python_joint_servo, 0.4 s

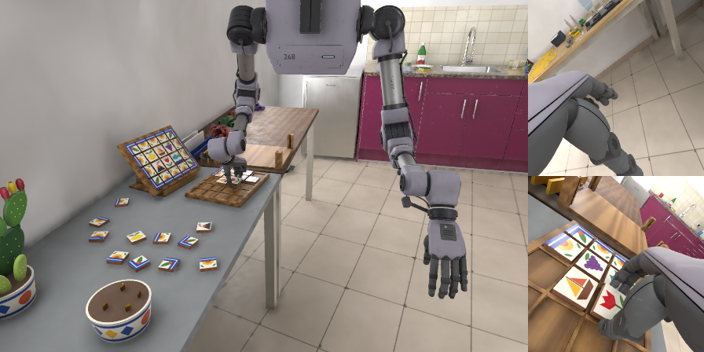R joints -45 8 115 18 -112 -164, -28 -306 43, -12 2 -99, -97 21 12, 47, tips 15 15 124, 23 76 126, 5 77 126, -12 42 56, -27 39 52. L joints 6 11 86 11 -55 -1, 519 346 84, 0 0 -100, -100 0 0, 96, tips 15 12 123, 26 -105 124, 5 -106 125, -16 -106 122, -40 -102 103. Torso joints 570. Base. Camera 1287 97 676, -89 -19 -41, -20 98 -2
right.servo_j([-0.790, 0.142, 2.013, 0.314, -1.959, -2.857])
right.gripper.move(0.047)
right.move_thumb(0.015, 0.015, 0.124)
right.move_index(0.023, 0.076, 0.126)
right.move_middle(0.005, 0.077, 0.126)
right.move_ring(-0.012, 0.042, 0.056)
right.move_little(-0.027, 0.039, 0.052)
left.servo_j([0.101, 0.192, 1.499, 0.200, -0.955, -0.015])
left.gripper.move(0.096)
left.move_thumb(0.015, 0.012, 0.123)
left.move_index(0.026, -0.105, 0.124)
left.move_middle(0.005, -0.106, 0.125)
left.move_ring(-0.016, -0.106, 0.122)
left.move_little(-0.040, -0.102, 0.103)
torso.move(0.570)
base.move(0.000, 0.000, 0.000)

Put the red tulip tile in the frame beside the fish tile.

right.servo_j([-0.784, 0.139, 1.997, 0.310, -1.948, -2.863])
right.gripper.move(0.058)
right.move_thumb(0.015, 0.008, 0.124)
right.move_index(0.024, 0.083, 0.126)
right.move_middle(0.005, 0.083, 0.126)
right.move_ring(-0.012, 0.041, 0.060)
right.move_little(-0.027, 0.039, 0.054)
left.servo_j([0.101, 0.192, 1.499, 0.201, -0.955, -0.015])
